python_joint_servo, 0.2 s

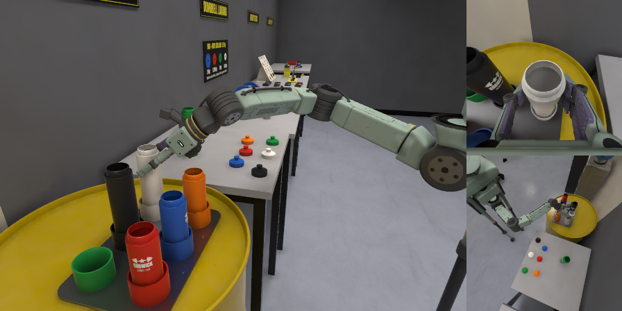R joints 18 105 -85 90 65 -59 -125, 869 359 149, 69 39 -61, 49 -87 0, 57. Torso joints 618. Base. Camera 342 811 452, 48 -79 -39, -85 -52 0
arm.servo_j([0.308, 1.830, -1.483, 1.576, 1.127, -1.030, -2.188])
arm.gripper.move(0.057)
torso.move(0.618)
base.move(0.000, 0.000, 0.000)

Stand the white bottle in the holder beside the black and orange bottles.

arm.servo_j([0.308, 1.830, -1.483, 1.575, 1.128, -1.030, -2.189])
arm.gripper.move(0.064)
